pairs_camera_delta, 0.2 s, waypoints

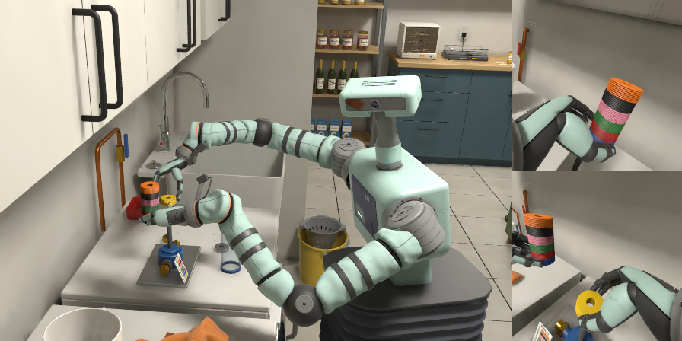R -242 73 1520, 5 98 -19, -99 2 -13, 38, tips 12 12 105, 20 62 105, 5 63 105. L -260 115 1377, -60 12 79, 76 -21 61, 25, tips 12 -13 104, 13 -63 105, 5 -38 52. Base. Camera 832, 2 -93 -36

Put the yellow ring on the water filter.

R: position x=+0 y=+22 z=+9 rotation rx=+0.0 ry=+0.5 rz=+0.1 grip=-15 thumb thumb_x=+1 thumb_y=+11 thumb_z=-1 index index_x=-1 index_y=-5 index_z=-1 middle middle_x=+0 middle_y=-5 middle_z=-1 | L: position x=+0 y=+0 z=+0 rotation rx=+0.2 ry=+0.5 rz=-0.2 grip=-15 thumb thumb_x=+0 thumb_y=-19 thumb_z=-3 index index_x=+2 index_y=+18 index_z=-4 middle middle_x=+0 middle_y=+1 middle_z=+1 | base forward=+0 left=+0 turn_left=+0.0
